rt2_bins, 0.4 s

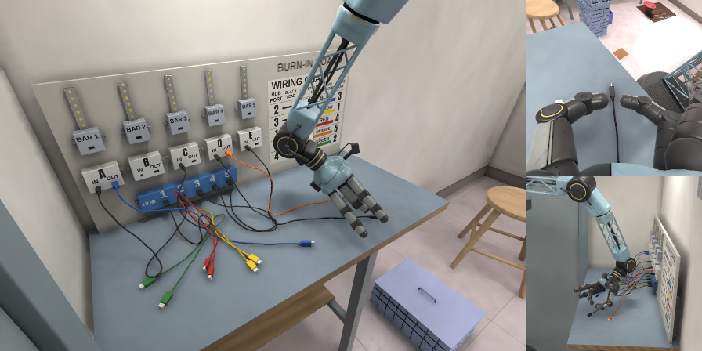R 644 -33 49, -41 -66 -63, -90 42 14, 17, tips 0 -21 158, 30 125 157, 0 19 160, -30 125 157. Camera 146 393 505, 83 -22 -51, -27 -96 -3

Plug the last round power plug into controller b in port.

0 121 118 107 128 129 123 226 128 128 128 128 128 128 128 128 128 128 128 128
